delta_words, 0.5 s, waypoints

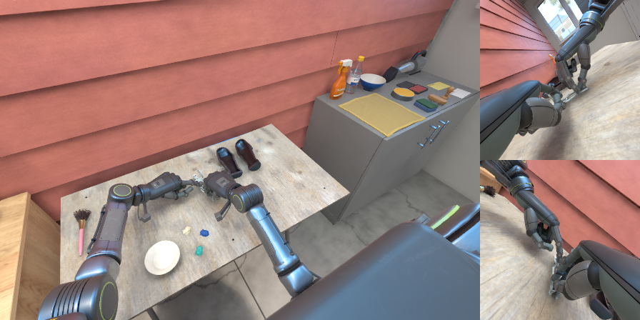R -113 714 544, -24 91 33, -62 -40 67, 0, tips 18 50 147, 28 60 149, 7 60 148, -12 49 72, -25 48 65. L -221 727 547, 33 89 31, -66 45 -60, 0, tips 39 -93 113, 36 -125 147, 7 -48 76, -12 -45 69, -26 -45 65. Camera 738, 0 70 72, 100 0 0

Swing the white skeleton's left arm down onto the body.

R right 2 down 17 tipnear 1 tipright 1t500504499i501501501m500500501r500500500l500500500 L left 17 up 20 away 43 ccw 14 tipleft 1t501501501i498495498m500500501r500500500l500500500
